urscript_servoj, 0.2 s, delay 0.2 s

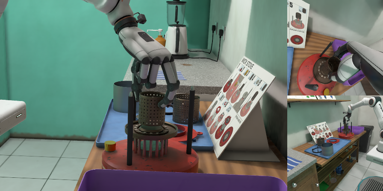R joints 21 27 76 -21 47 1, 753 -267 215, 0 -1 -100, 87 -50 0, 65, tips 22 22 177, 34 109 178, 9 108 178, -15 61 80, -31 59 72. Torso joints 446. Camera 901 -1369 492, -15 96 -24, 99 16 3
servoj([0.3664, 0.4777, 1.3246, -0.3638, 0.8163, 0.0232])
rq_move(133)
set_thumb([0.022, 0.022, 0.177])
set_index([0.034, 0.109, 0.178])
set_middle([0.009, 0.108, 0.178])
set_ring([-0.015, 0.061, 0.080])
set_little([-0.031, 0.059, 0.072])
set_torso([0.446])

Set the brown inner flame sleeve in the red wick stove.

servoj([0.3664, 0.4782, 1.3439, -0.3607, 0.7932, 0.0343])
rq_move(162)
set_thumb([0.023, 0.047, 0.173])
set_index([0.032, 0.095, 0.176])
set_middle([0.009, 0.096, 0.175])
set_ring([-0.015, 0.061, 0.079])
set_little([-0.030, 0.058, 0.073])
